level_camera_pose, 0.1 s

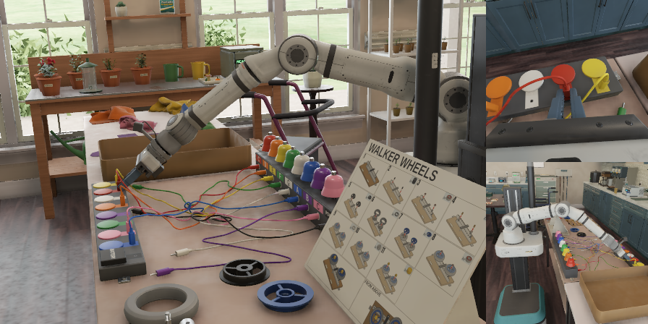R -349 459 1541, -76 65 -10, -13 0 99, 11. Base. Camera 1302, -1 26 97, 100 4 0
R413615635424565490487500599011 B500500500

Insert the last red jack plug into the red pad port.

R414615635425565490487500599000
